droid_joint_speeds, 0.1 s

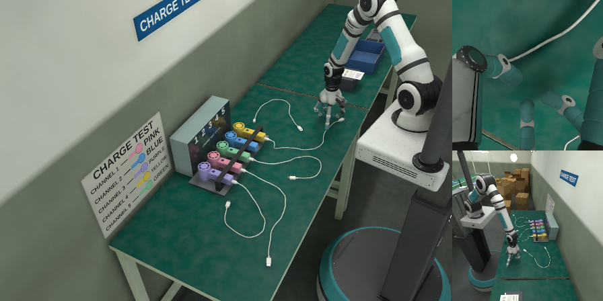R joints 25 43 114 0 23 -32, 479 -197 46, -1 0 -100, 99 13 -1, 30, tips 0 -23 132, 110 -35 132, 13 19 133, -14 18 132, -112 -37 129. Torso joints 759. Base. Camera -248 1257 1218, 53 -54 -65, -75 -65 -7

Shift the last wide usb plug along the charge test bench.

[-0.37, 0.01, -0.20, -0.06, 0.17, -1.01, 0.81, 0.000, 0.000, 0.000, 0.000, 0.000, 0.000, 0.000, 0.000, 0.000, 0.000, 0.000, 0.000, 0.005, 0.004, 0.010, 0.000, 0.000, 0.000, 0.00]
